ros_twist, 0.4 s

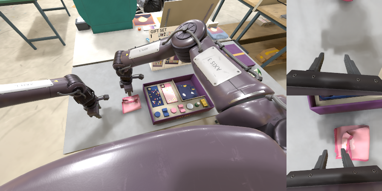R 520 -17 64, -1 0 -100, -100 1 1, 36. L 428 193 47, 0 0 -100, -100 0 0, 55. Base. Head -14 60. Camera 122 -15 692, 48 -12 -87, -24 -97 0

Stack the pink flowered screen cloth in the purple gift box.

right_twist: {linear: {x: -0.155, y: 0.001, z: 0.025}, angular: {x: 0.00, y: 0.00, z: 0.00}}
right_gripper: {position: 0.040}
left_twist: {linear: {x: 0.000, y: 0.000, z: 0.000}, angular: {x: 0.00, y: 0.00, z: 0.00}}
left_gripper: {position: 0.055}
cmd_vel: {linear: {x: 0.000, y: 0.000}, angular: {z: 0.000}}
head: {pan: 0.00, tilt: 0.00}
